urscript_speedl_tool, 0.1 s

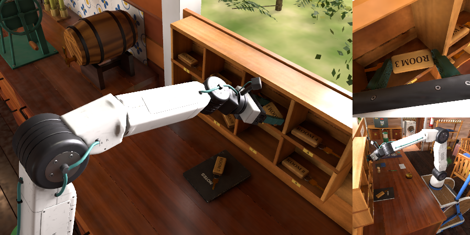R 278 662 746, 86 46 23, 26 0 -97, 79. Camera 1008, 0 68 74, 100 1 0

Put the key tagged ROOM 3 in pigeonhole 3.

speedl(in_tool([-0.008, -0.020, 0.041, 0.00, 0.00, 0.00]), a=5)
rq_move(96)
